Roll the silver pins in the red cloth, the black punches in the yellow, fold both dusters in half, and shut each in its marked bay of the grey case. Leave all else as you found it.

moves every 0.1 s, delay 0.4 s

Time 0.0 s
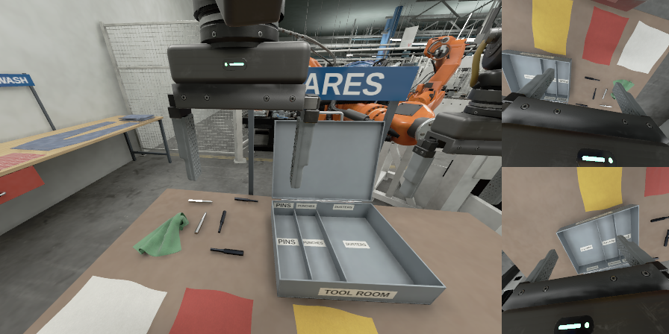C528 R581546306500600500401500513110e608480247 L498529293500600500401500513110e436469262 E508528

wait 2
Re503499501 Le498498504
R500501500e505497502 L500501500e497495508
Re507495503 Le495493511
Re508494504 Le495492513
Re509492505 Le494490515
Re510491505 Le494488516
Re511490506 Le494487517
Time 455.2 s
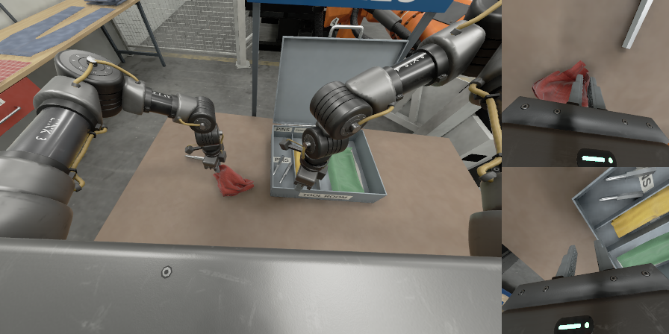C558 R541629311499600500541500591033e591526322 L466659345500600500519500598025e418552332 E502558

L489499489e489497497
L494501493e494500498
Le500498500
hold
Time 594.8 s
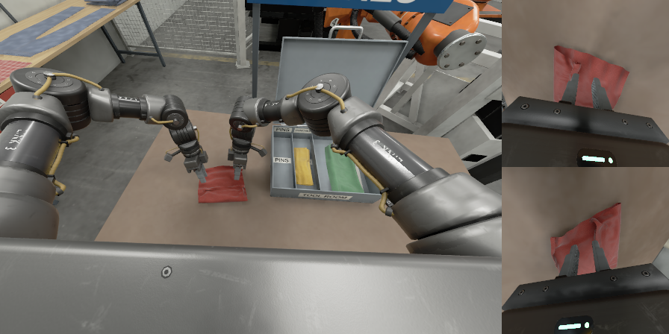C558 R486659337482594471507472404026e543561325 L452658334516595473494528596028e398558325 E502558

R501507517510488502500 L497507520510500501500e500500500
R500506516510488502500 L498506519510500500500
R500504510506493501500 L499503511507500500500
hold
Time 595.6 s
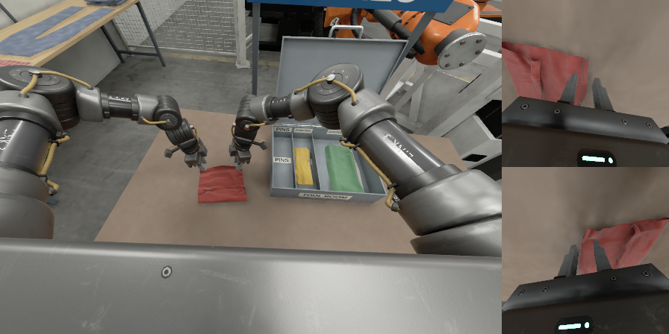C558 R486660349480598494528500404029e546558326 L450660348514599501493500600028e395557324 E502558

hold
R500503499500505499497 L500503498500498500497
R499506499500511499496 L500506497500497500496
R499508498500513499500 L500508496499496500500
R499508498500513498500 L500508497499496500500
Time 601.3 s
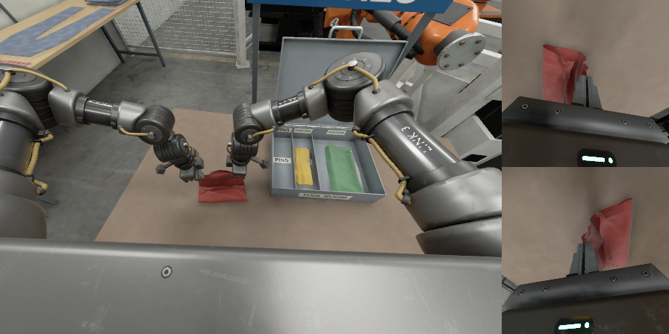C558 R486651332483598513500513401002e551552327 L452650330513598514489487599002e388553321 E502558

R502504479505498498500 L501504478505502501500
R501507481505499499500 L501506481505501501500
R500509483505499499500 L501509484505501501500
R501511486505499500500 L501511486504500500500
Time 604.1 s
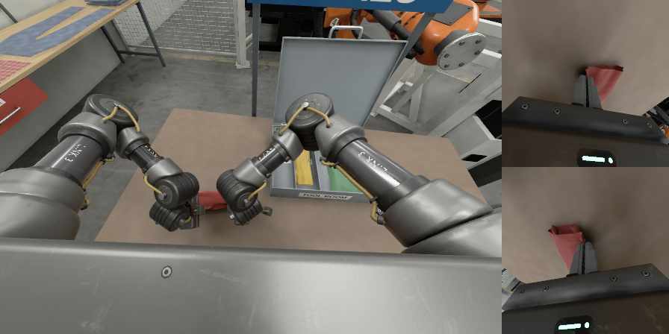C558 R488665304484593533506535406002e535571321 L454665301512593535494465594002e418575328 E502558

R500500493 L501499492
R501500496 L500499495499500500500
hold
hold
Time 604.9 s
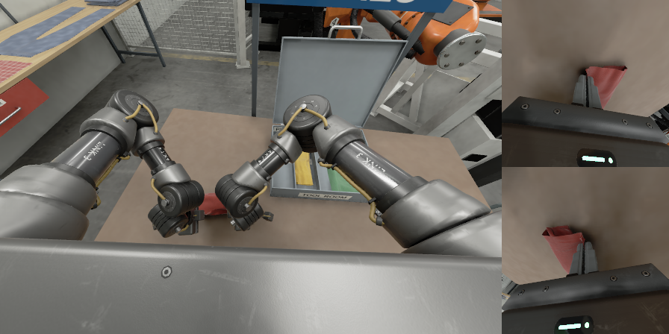C558 R488664299484594530506531405002e534571321 L454664296512594531494469595002e426575330 E502558

hold
L500500500
hold
hold
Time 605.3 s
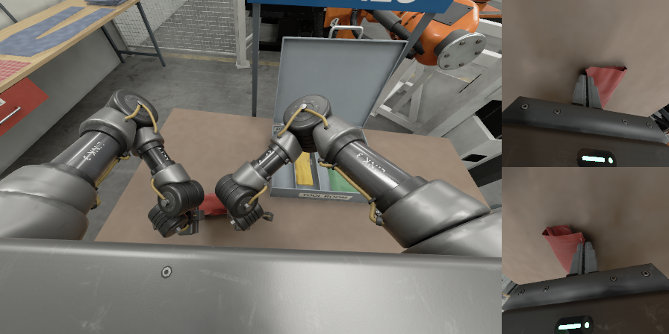C558 R488664299484594530506531405002e534571321 L454664296512594531494469595002e426575330 E502558

hold
hold
hold
hold
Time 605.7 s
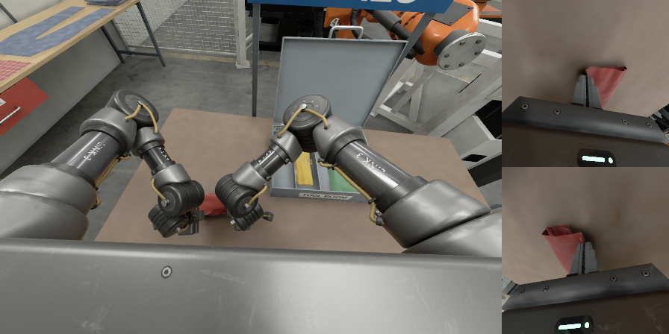C558 R488664299484594530506531405002e535571321 L454664296512594531494469595002e426575330 E502558

hold
hold
hold
hold
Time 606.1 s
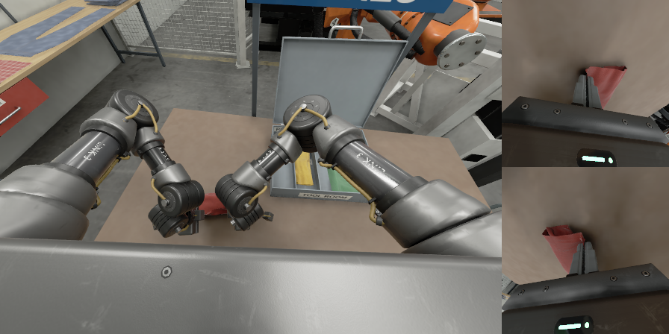C558 R488664299484594530506531405002e535571321 L454664296512594531494469595002e426574330 E502558

hold
hold
hold
hold
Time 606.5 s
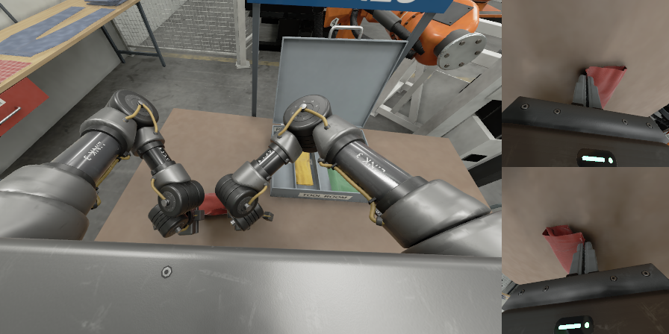C558 R488664299484594530506531405002e534571321 L454664296512594531494469595002e426574330 E502558

hold
hold
R500500496498500500500 L500500497499500500500
R500500493497500500500 L501500494497500500500
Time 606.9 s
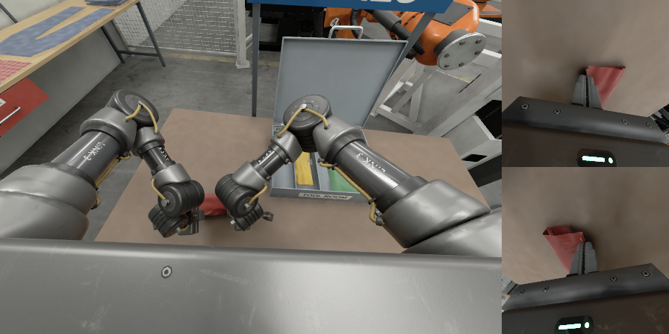C558 R488664299484594530506531405002e534571321 L454664296512594531494469595002e426575330 E502558

R501500491496500499500 L501500492496500500500
R501500491496500499500 L501500492496500499500
R501500491496500500500 L501500491496500499500
R501500491496500500500 L501500491496500500500
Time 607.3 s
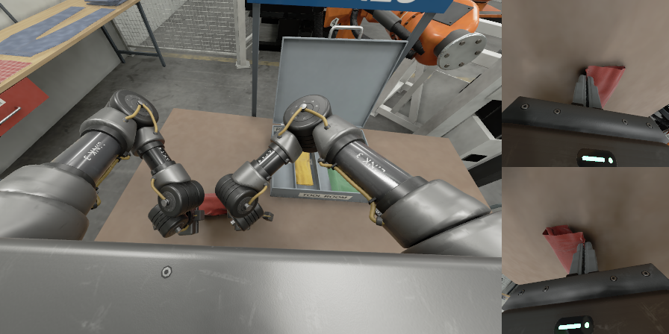C558 R488664298484594528506530405002e535572321 L454664295512595530494470595002e425575329 E502558

R501499492496500499500 L501499492496500500500
R501499492496500499500 L502499492496500500500
R500500492496500500500 L501500492496500499500
R500500492496500500500 L501500492497500499500
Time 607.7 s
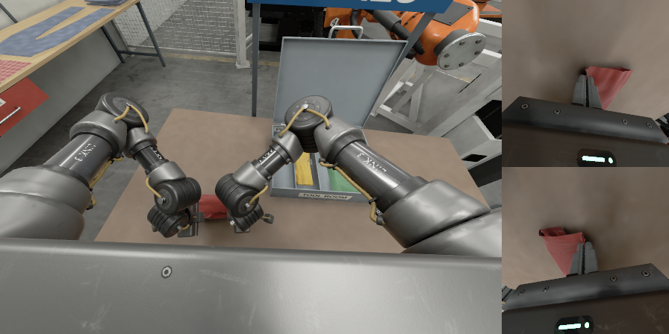C558 R489664295484596523506524403002e536572321 L455664292512596525494476597002e420576328 E502558

R500500495 L500500495498500500500
hold
R501500499
hold
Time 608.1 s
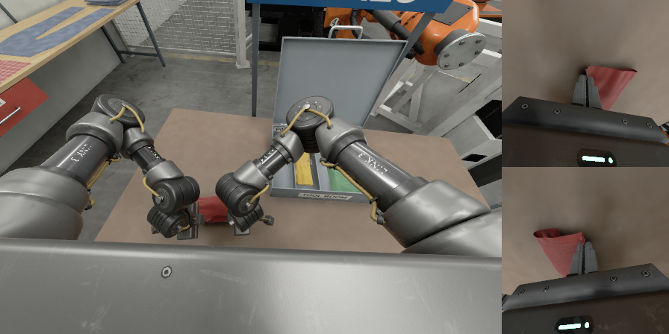C558 R489664291485597518506519402002e537573321 L455664289513597519493482598002e416577327 E502558

hold
hold
hold
hold
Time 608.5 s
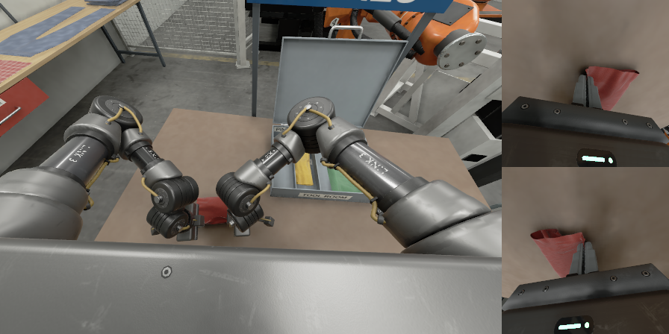C558 R489664290485598516506517402002e537573321 L455664288513598518494483598002e416577327 E502558

hold
hold
hold
hold
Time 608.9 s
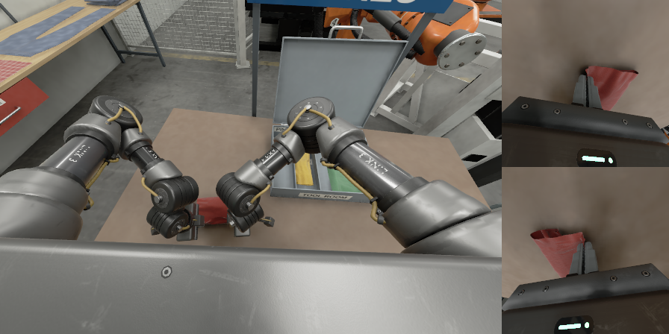C558 R489664290485598516506517402002e537573321 L455664288513598518494483598002e416577327 E502558

hold
hold
hold
hold
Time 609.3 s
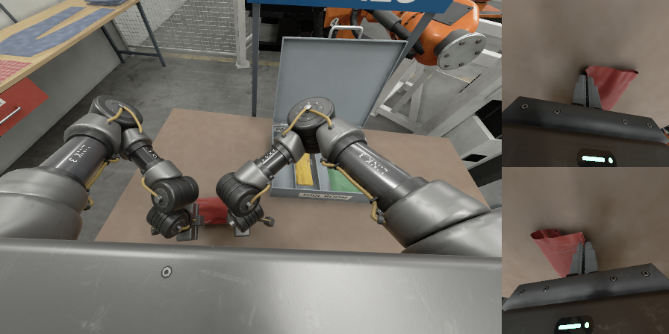C558 R489664290485598516506517402002e537573321 L455664288513598518494483598002e416577327 E502558

hold
hold
hold
hold
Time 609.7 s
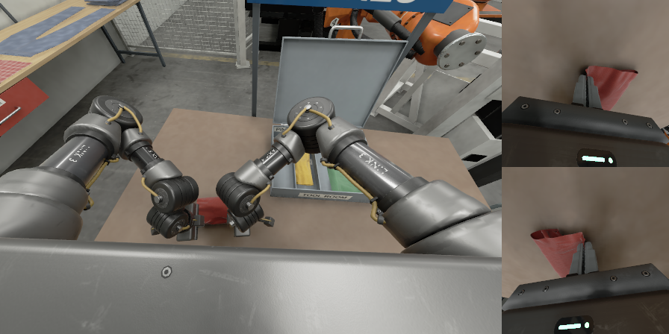C558 R489664290485598516506517402002e537573321 L455664288513598518494483598002e416577327 E502558

R500500500
hold
hold
hold
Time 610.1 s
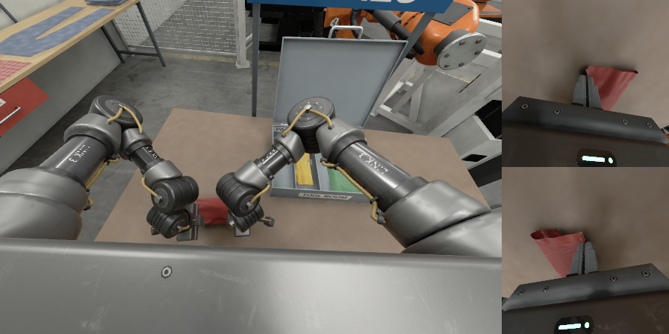C558 R489664290485598516506517402002e537573321 L455664288513598518494483598002e416577327 E502558

hold
hold
hold
hold
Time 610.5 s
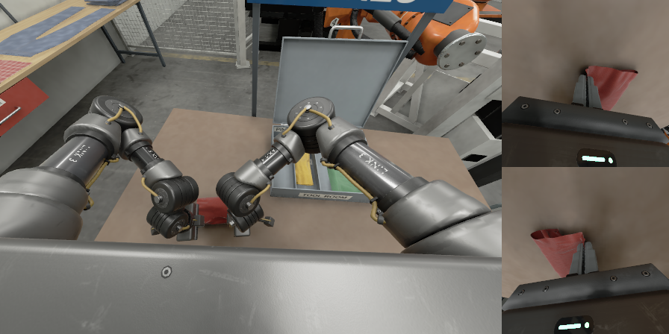C558 R489664290485598516506517402002e537573321 L455664288513598518494483598002e416577327 E502558

hold
hold
hold
hold
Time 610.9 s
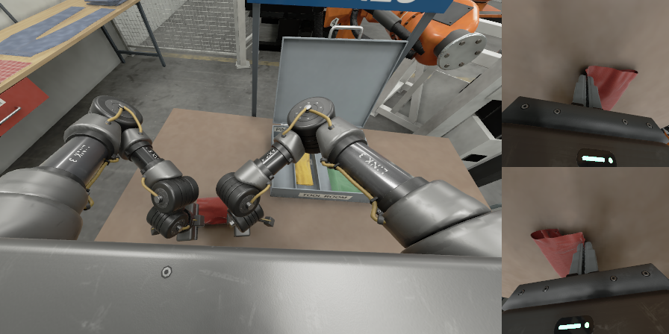C558 R489664290485598516506517402002e537573321 L455664288513598518494483598002e416577327 E502558

hold
R500502501499500500500 L500502501
R500504502 L499504503499500500500
R500505503499500500500 L499505503
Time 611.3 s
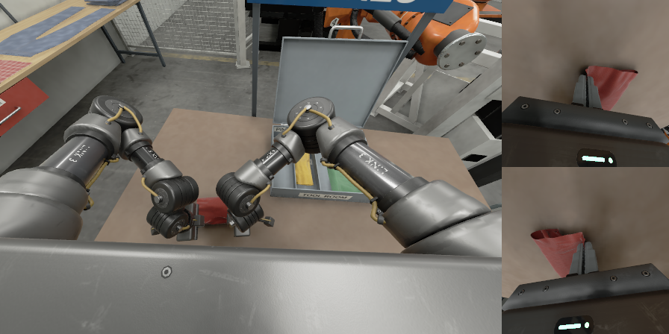C558 R489664290485598516506517402002e537573321 L455664288513598518494483598002e416577327 E502558

R499505503498500500500 L499505504498499499500
R500505503 L499504504
R500504503 L499504503499500499500
R500502502499500500500
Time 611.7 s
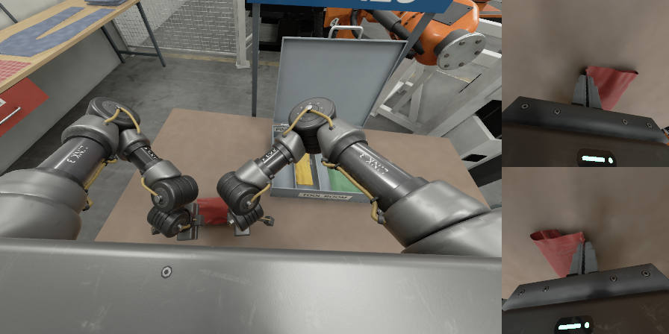C558 R489665291485598515507516402002e538574321 L455665289512598517493483598002e410578326 E502558

R500501500
hold
hold
hold
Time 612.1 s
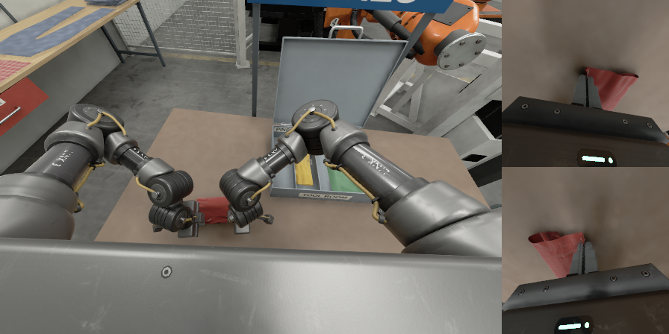C558 R489667292485598513507514401002e540575321 L454667290513598515493485599002e402580322 E502558

hold
R501499498500499500516 L501499498499500501516
R501499497 L502499496
R501499497501500500500 L502499497499500501500
hold
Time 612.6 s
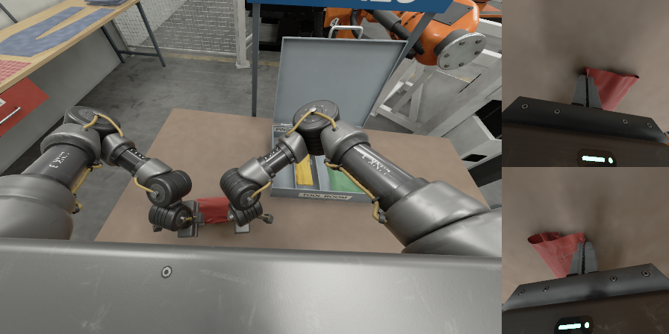C558 R489667292485598513507514401002e541575321 L454667290513598516493485599002e402580322 E502558

hold
hold
hold
hold
